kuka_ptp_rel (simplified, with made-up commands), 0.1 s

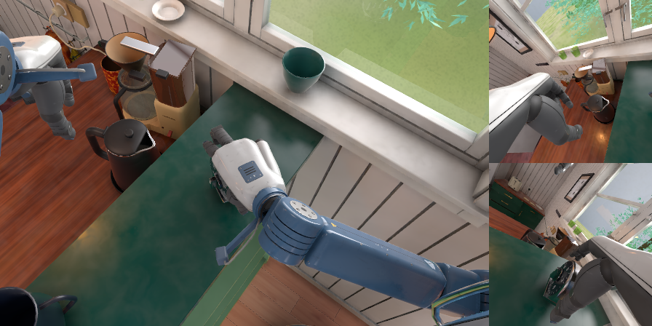R joints 11 -2 -62 108 -39 -75 45, 559 220 1235, 41 1 -91, 88 24 40, 136, tips 21 -16 175, 34 148 177, 9 149 178, -14 57 94, -30 55 85. L joints 12 50 8 120 49 -91 18, 639 492 1431, 0 0 -100, -100 0 0, 32, tips 21 -27 177, 22 -99 178, 9 -62 105, -14 -57 94, -30 -55 85. Torso joints 825. Camera 186 313 1968, 47 -16 -87, -23 -97 5

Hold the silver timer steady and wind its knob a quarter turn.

R: PTP_REL {A1 -0.04, A2 0.05, A3 0.13, A4 -0.59, A5 -0.07, A6 0.58, A7 0.33}
L: GRIP(24.9)
L: SET_thumb({thumb_x 0.0, thumb_y -1.5, thumb_z 0.0})
L: SET_index({index_x 0.2, index_y 1.7, index_z 0.1})
